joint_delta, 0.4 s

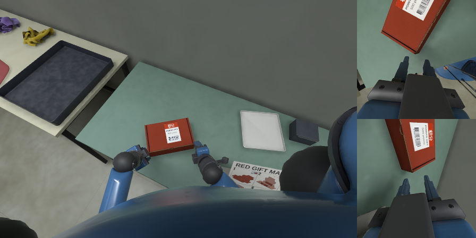R joints -26 -36 118 -27 -43 -50, 349 -163 148, 71 -1 -71, 71 0 71, 40. L joints -21 -22 119 3 -72 -52, 367 91 151, 37 -20 -91, -90 -32 -30, 40. Torso joints 819. Base. Head -12 61. Camera 94 -14 947, 47 -10 -88, -21 -98 0

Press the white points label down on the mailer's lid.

done
